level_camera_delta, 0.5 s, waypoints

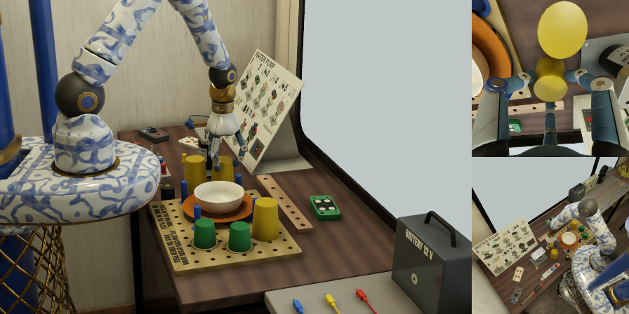R -32 721 1697, 0 100 0, 38 0 92, 52, tips 0 -34 146, 30 17 147, -30 17 147. Base. Camera 799, 0 38 92, 100 0 0

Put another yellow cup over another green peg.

R500486500500500500483t500509497i488493496m512493496 B500500500
